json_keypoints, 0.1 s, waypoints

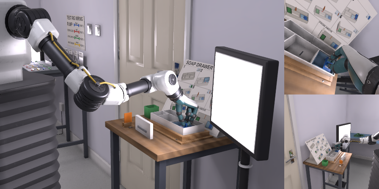R 463 -536 66, 3 0 -100, 93 -36 3, 0, tips 15 38 124, 23 53 126, 7 54 125, -10 43 56, -22 42 50. Base. Camera -758 -1321 543, 75 62 -24, 64 -77 0
{"arm": {"points": [458.7, -535.8, 185.5, 453.3, -532.4, 65.3, 472.3, -539.8, 65.9], "thumb": [15.4, 38.0, 124.0], "index": [23.2, 52.9, 125.8], "middle": [6.8, 54.0, 124.8], "ring": [-9.9, 42.7, 55.7], "little": [-21.8, 41.8, 50.5]}, "base": [0.0, 0.0, 0.000]}

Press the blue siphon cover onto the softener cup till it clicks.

{"arm": {"points": [459.7, -535.5, 191.1, 454.2, -532.1, 70.8, 472.8, -539.3, 71.4], "thumb": [18.7, 59.6, 115.2], "index": [20.6, 40.9, 120.8], "middle": [5.3, 44.0, 120.1], "ring": [-10.3, 42.2, 56.3], "little": [-21.1, 41.0, 51.0]}}
